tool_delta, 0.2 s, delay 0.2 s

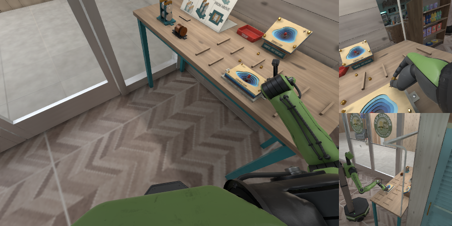R 465 478 473, 5 66 75, 100 0 -7, 3, tips 17 34 124, 16 60 125, 7 44 66, -10 42 59. Base. Head -8 58. Camera 540, 0 85 53, 100 0 0

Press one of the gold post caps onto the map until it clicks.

R495502505501500499497t500503499i501496499m500500500r500500500 B500500500
